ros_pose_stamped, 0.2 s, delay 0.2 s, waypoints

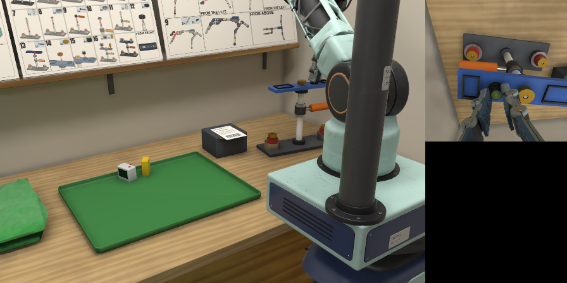R 553 -410 253, 22 4 -98, -20 98 0, 18. Base. Camera -452 617 568, 79 -49 -36, -53 -85 -2
pose: {position: {x: 0.5534, y: -0.4096, z: 0.2531}, orientation: {x: -0.098, y: 0.989, z: 0.011, w: 0.111}}
gripper: {position: 0.0184}
base: {forward: 0.0000, left: 0.0000, turn_left: 0.000}

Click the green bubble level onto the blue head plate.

pose: {position: {x: 0.5537, y: -0.4087, z: 0.2550}, orientation: {x: -0.098, y: 0.989, z: 0.013, w: 0.111}}
gripper: {position: 0.0296}
base: {forward: 0.0000, left: 0.0004, turn_left: 0.000}
